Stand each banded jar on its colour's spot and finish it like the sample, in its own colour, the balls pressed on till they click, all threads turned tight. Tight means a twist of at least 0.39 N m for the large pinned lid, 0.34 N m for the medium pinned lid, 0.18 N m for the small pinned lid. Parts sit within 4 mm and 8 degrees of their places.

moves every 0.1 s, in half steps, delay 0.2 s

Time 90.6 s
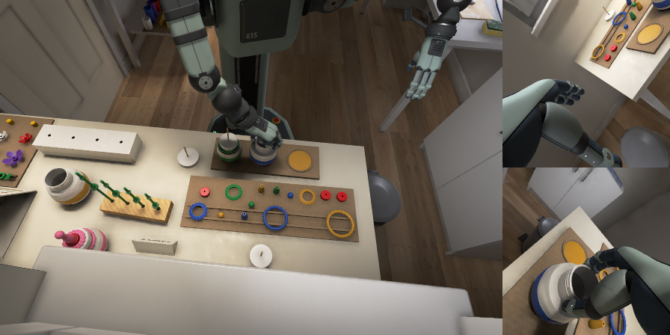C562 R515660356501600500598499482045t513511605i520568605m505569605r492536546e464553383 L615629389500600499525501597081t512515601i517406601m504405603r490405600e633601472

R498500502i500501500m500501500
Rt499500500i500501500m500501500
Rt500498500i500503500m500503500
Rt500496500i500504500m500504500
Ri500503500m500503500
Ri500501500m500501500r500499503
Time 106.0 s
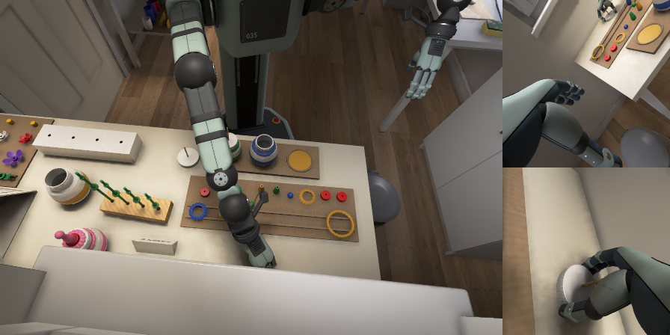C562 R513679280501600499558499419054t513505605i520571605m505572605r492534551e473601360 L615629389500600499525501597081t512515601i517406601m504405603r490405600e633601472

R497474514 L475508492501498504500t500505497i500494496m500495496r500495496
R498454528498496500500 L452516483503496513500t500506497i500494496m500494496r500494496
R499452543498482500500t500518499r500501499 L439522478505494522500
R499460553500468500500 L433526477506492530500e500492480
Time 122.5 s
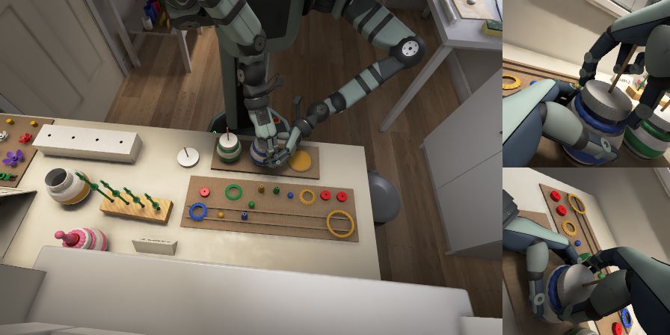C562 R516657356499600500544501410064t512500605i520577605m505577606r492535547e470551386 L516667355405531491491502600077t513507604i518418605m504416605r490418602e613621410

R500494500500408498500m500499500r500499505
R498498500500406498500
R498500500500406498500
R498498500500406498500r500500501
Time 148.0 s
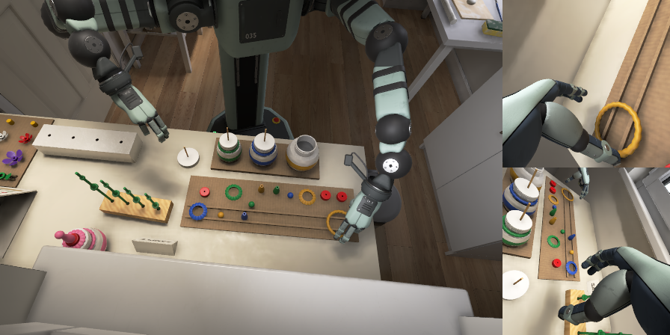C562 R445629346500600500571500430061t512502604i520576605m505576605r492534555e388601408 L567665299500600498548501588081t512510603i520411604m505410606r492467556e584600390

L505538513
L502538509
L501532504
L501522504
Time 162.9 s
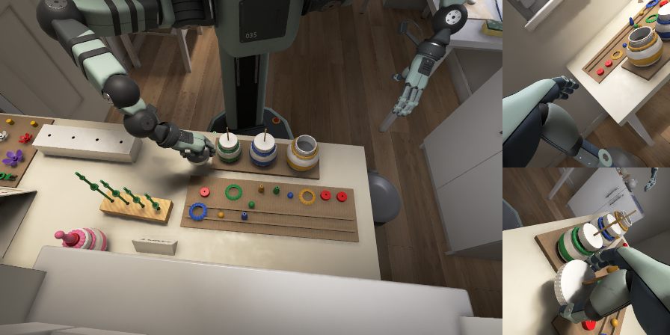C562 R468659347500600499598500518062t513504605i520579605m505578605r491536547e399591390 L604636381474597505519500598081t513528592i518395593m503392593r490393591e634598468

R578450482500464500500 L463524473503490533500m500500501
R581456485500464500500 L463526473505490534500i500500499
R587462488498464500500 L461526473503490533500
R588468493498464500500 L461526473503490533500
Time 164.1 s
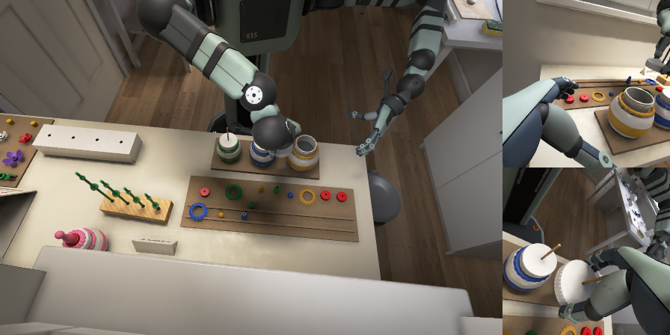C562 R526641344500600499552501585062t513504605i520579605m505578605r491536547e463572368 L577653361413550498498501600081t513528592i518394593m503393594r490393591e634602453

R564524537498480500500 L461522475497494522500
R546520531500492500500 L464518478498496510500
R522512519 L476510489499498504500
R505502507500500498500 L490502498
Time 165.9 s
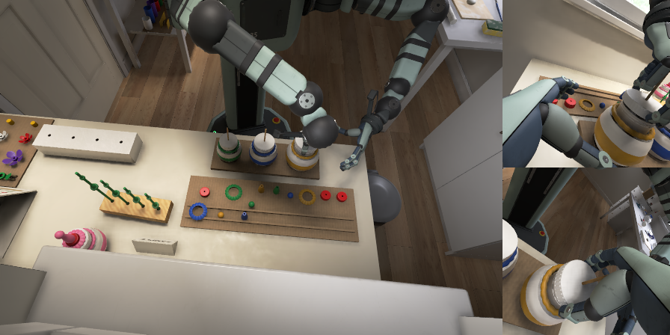C562 R544651353500600500534500594062t513504605i520579605m505578605r491536547e484579369 L566659353405531492492501600081t513528592i518394593m503393594r490393591e632610439

hold
hold
hold
hold
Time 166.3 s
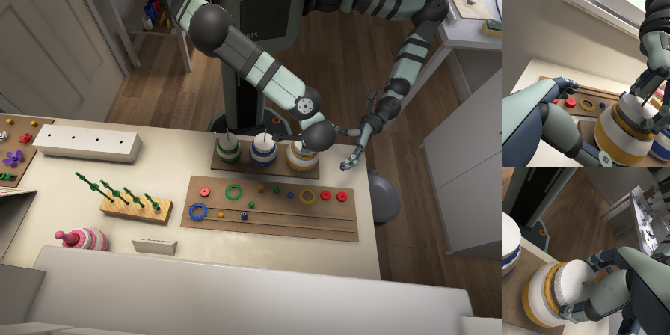C562 R544653353500600500534500594062t513504605i520579606m505578605r491536547e484580369 L566659353405531492492501600081t513528592i518394593m503393594r490393591e632610439

Ri498491501m501491500r500501499
R497496503
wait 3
L477504501
L455510500498498498500
L443514500
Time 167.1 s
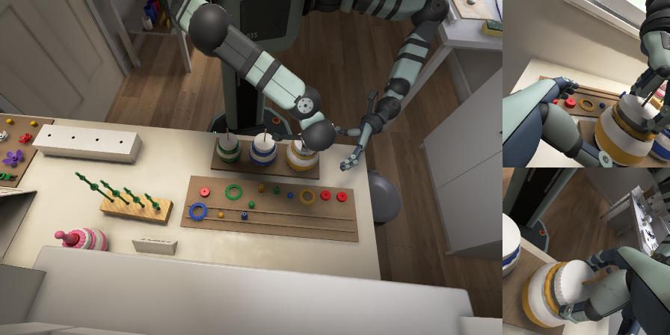C562 R544653353500600500534500594062t513504605i520579606m505578605r491537546e484580369 L566659353405531492492501600081t513528592i518394593m503393594r490393591e632610439

L441516499
L443516498
L449514499
L459512499
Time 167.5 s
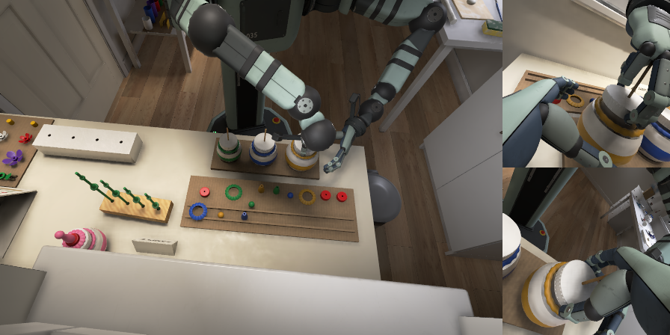C562 R544653353500600500534500594062t513504605i520579606m505578605r491537546e484580369 L554663353405532492492502600081t513528592i518394593m503393594r490393591e629612433

L471508500
L485502501
hold
L498498502
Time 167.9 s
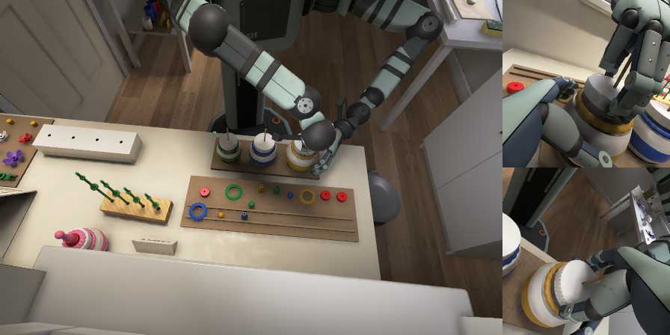C562 R544653353500600500534500594062t513504605i520579606m505578605r491537546e484580369 L546665352405531491492502600081t513528592i518394593m503393594r490393591e627615427

Lt500498501m500502501r500502501
Lt500495504i500503503m500506504r500505504
hold
Li500503503m500505504r500504503
Lt500498501i500505503m500505503r500505503
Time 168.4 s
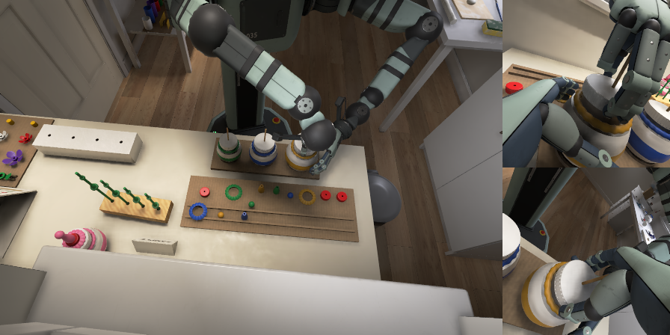C562 R544653353500600500534500594062t513504605i520579606m505578605r491537546e484580369 L546665352405531491491502600081t512525594i518395594m503396597r490396593e626615427

Lt500498501i500506504m500505504r500505503
Lt500498501m500505503r500505503
Lt500497502i500504503m500505503r500504503
Lt500497502i500505503m500506503r500504503
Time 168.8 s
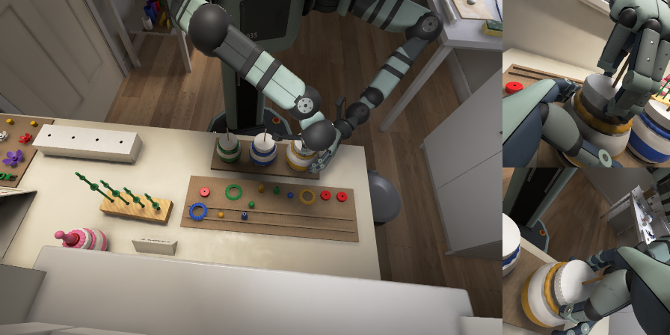C562 R544653353500600500534500594062t513504605i520579606m505578605r491537546e484580369 L546665352405531491491502600081t513522597i517401598m503402601r490402597e626615427

Lt500496502i500505503m500505503r500504503
Lt500496502i500506503m500505502r500505503
Li500505503m500505501r500506502
Lt500497502i500505502m500501500r500506501
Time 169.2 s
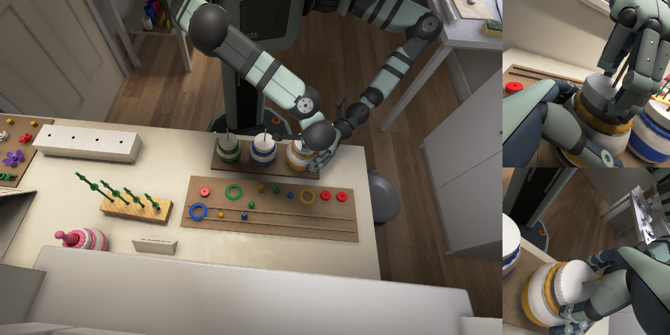C562 R544653353500600500534500594062t513504605i520579606m505578605r491537546e484580369 L546665352405531491491502600081t512518599i517407602m503408604r490407601e626615427

Lt500497502i500504502r500506500
Lt500495503i501500500m500499500r500499500
Ri500490501m500490499 Lt500492502i500503501m500502500r500502501
Lt501475504i500514503m500508501r500505501
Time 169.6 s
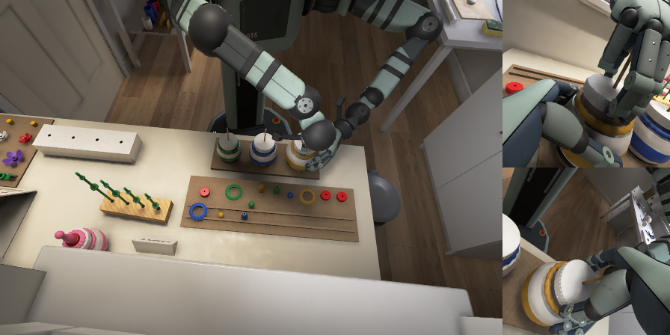C562 R544653353500600500534500594062t513504605i520579606m505579605r491537546e484580369 L546665352405531491491502600081t512515601i517411604m503410605r490412602e626615427

Lt501458502i499525504m500513501r500507502
Lt502453501i499527504m500514501r500508502
Lt501451500i499529504m500516501
Lt502449500m500515500r501506501
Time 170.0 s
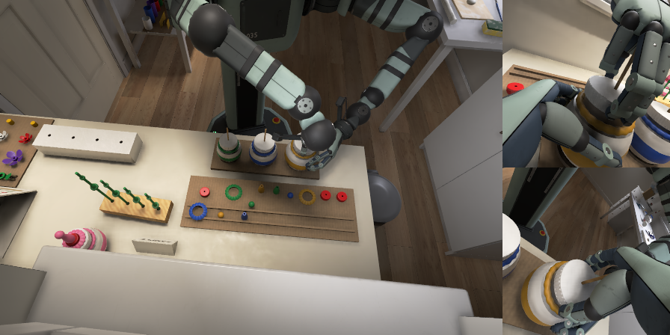C562 R544653353500600500534500594062t513504605i521579606m505578605r491537546e484580369 L546665352405531491491502600081t513513602i518412605m503413605r489412602e627615427

Li499527503m500514500
hold
R498498502500508500500
R498500502500546500500t501520498i498489500m499489499e452516477
R498500502500584500500
R495500503500600500500
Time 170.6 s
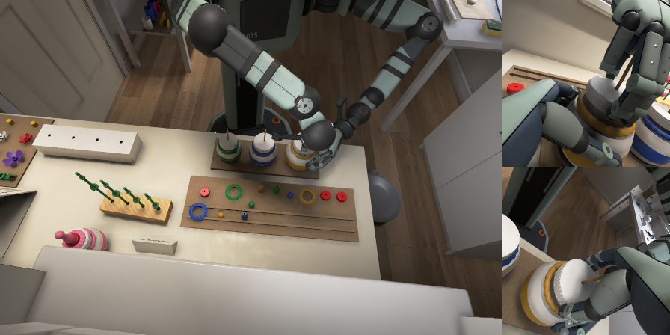C562 R544653353500600500536500593062t513504605i521579606m506578605r491537546e483580368 L547665352405531491491502600081t513514602i518414605m503414605r489413603e627615427

R497500503500606500500
R499500506500606500500
R499500506500604498500
R499500504500604498500i499492501m500492500
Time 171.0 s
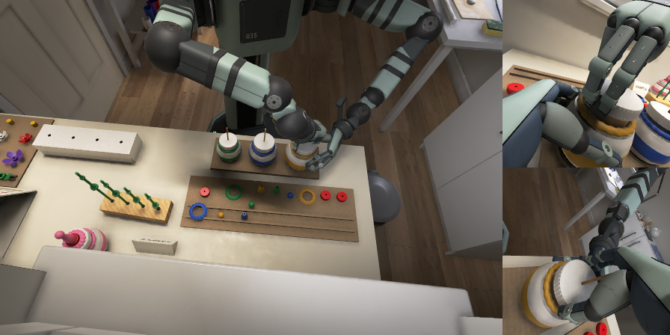C562 R544653353500600500588500547062t514503604i520578605m505577605r491537546e461586362 L547665352405531491491502600081t513514602i518414605m503414605r489414603e627615427

R501500504500604500500e510492502
R501500504500602500500 Lt501449500
R501500504500600500500
R503502503500600502500e602468519
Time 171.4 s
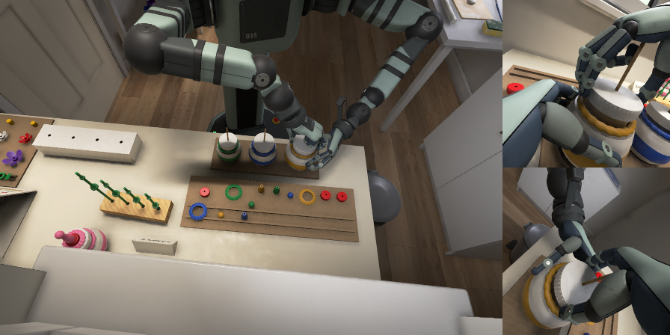C562 R544653354500600500595500469062t512503604i520577606m505577605r491537546e454586362 L547665352405531491491502600081t513514602i518414605m503414605r490414603e627615427

R503500503500600502500t505521499m500490499
R503500503500602502500e636448561
R502500502500602502500e639436586
R502498502498570502500e592460567
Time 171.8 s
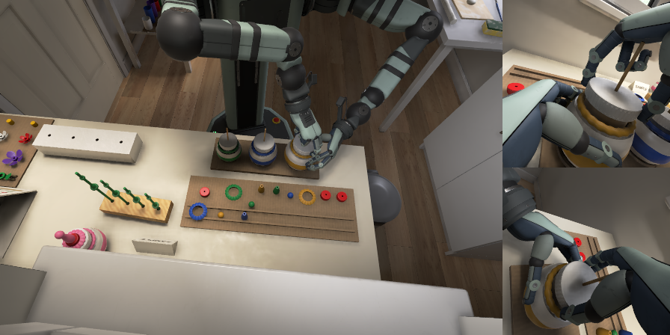C562 R544653354501600500548500412062t510503604i520578606m504578605r491537546e473579366 L547665352405531491491502600081t513514602i518414605m503414605r490414603e627615427

R500498500500528500500t506522498
hold
hold
R498498502500500500500
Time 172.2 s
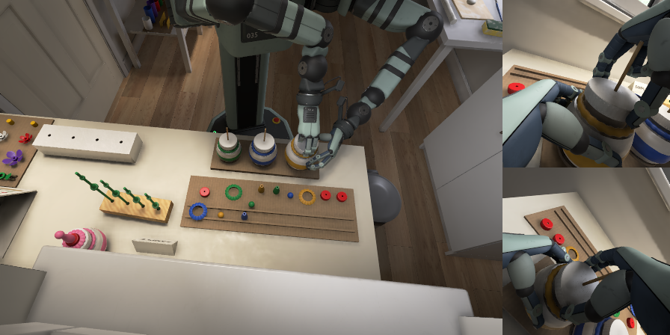C562 R545653354501600499500499400062t511503604i520578606m504578605r491537546e492570378 L547665352405531491491502600081t513514602i518414605m503414605r490414603e627615427

hold
hold
hold
Rt505520499m501491499
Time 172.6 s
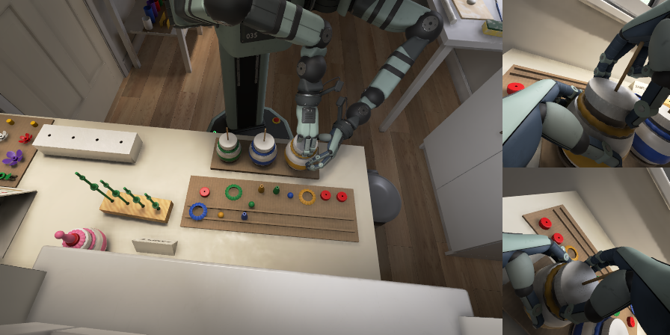C562 R544654354501600499500499400062t512504604i520578606m504578605r491537546e491570378 L547665352405531491491502600081t513514602i518414605m503414605r489414603e627615427

R502498500t502510500i500496500m500495500
R504498501502498502500t499500500i500501500m499500500e507494508
R502498500502496502500t500499500m500501500e506488511
R502498502500494500500i500501500e502490509 Lt499449500i499525503m501513500r502506501
R500500502500490500500t501500500i500501500m501501500e495494503
R498500502500482500500t501499500i500502500m501501500
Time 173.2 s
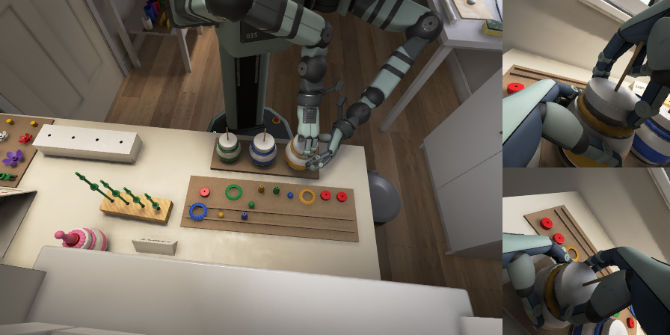C562 R544653354501600500501500400065t511501604i519579606m503579605r491537546e492569379 L547665352405531491491502600081t513514602i517414605m503414605r489414603e627615427

R496498499500450500500t501495500i500505500m500505500r500500501 L496500501
R498500498500416500500t501490500i500506500m501507500r500499504
R498500498500402500500t501493500i500505499m501504500 L498500500
R498500500500398500500t501498500i500502500r500499504e392522453
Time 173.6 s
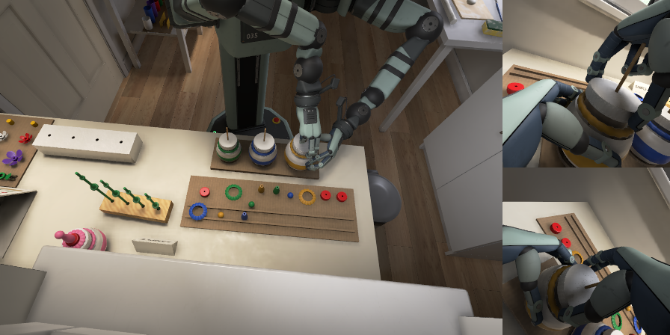C562 R545654354501600500522500402070t512499604i519582606m504581605r491537546e486567378 L547665352405531491491502600081t512514602i518414605m504414605r490413603e627615427

R498498500500398498500i501500500m500498500r500499504 L498502500
R498498500500398498500i501500500r500499504
R498498500500398500500i500498500m500499500r501499504
R498500500500398500500t499502500
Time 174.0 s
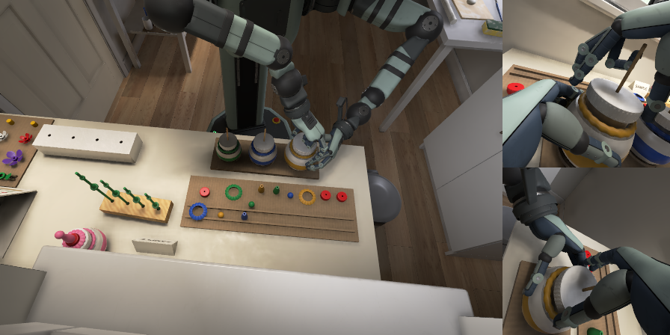C562 R545654354500600500583500444079t513493604i520586605m505585605r491535551e464570369 L547665352405531492492501600081t512513602i518415605m504414605r490414603e627614427

R498500498500396498500t498502501e511530486 Lt501450501i498524503
R498500500500396498500
R498498500500398498500t498503501
R498498500500398500500
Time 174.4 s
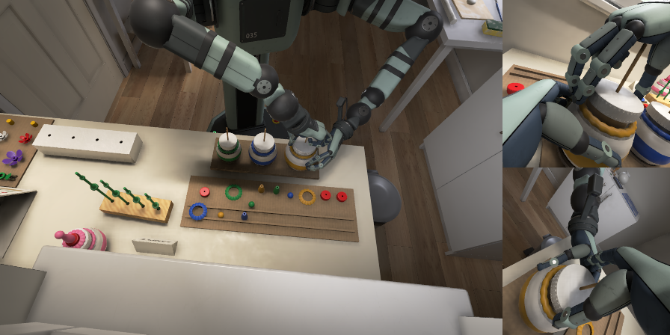C562 R545654354500600500598500518078t514493604i520584605m505584605r492534555e460575366 L547665352405531491491502600081t512513602i518415605m504414605r490414603e627615427

R500498502500398502500t498504501
R500498502500404502500
R498498502500440502500t500501500
R498498502500480502500t501500500 L498500502
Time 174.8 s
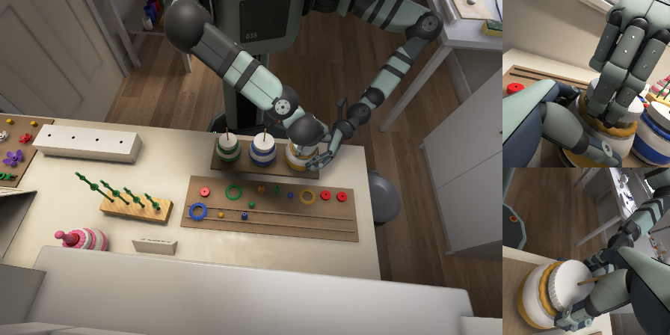C562 R545653353500600500558500582076t512495605i520584605m505584605r492534555e477578367 L547665352405531491491502600081t513514602i518415606m504414605r490414603e627615427

Rt501499499
hold
R496500501t500499500
R491500502
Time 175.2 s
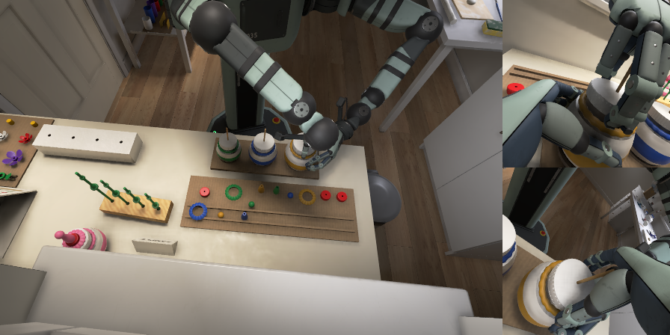C562 R545653353499600500534500594075t512496605i520584605m505584605r492534555e485579369 L547665352405532491492502600081t513513602i518415606m504414605r490414603e627615427

R487500503t500499500
R489500502
hold
R498498502
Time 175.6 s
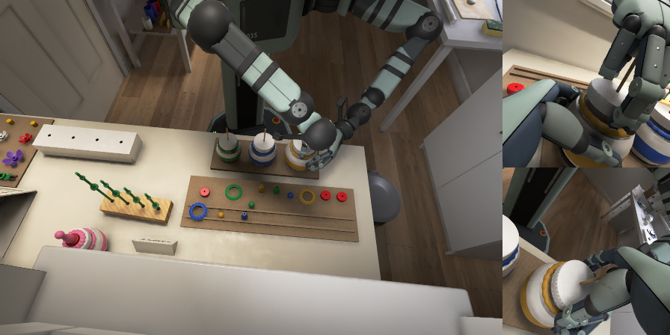C562 R544654354499600500534501594077t512495605i520584605m505584605r492534555e484579369 L547665352405531491492502600081t513513602i518415606m504414605r490414603e627615427

Rt500501500i500498500m500498500
Rt500505500i500495500m500495500
Rm500495500
Rt500504500i500496500m500495500
Rt500504500i500496500m500495500
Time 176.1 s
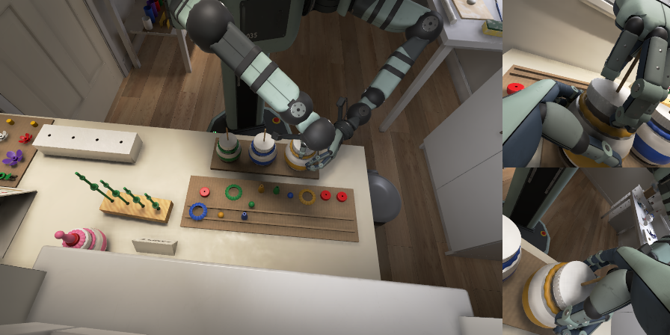C562 R544654354499600500535501594071t512497605i520580605m505581605r492534555e483579369 L547665352405531491492502600081t513513602i518415606m504414605r490414603e627615427

Rt500504500i500495500m500495500
Rt500501500i501500500m500499500
Rt500508501i500497501m500497500r500500499
Rt501516501i500493501m500493500r500500497
Rt501520500i499490500m500490499
R498500502500508500500
R498500502500544500500i499490500r500500498 Lt501450500i498522503m500514501r500506501
